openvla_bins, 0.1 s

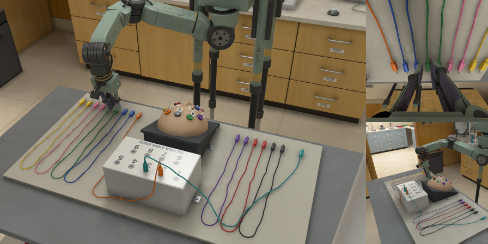R -246 -60 1445, 11 63 77, -92 -23 32, 18. Base. Camera 896, -2 -79 -62

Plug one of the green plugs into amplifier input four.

128 131 130 128 127 127 38 128 128 128
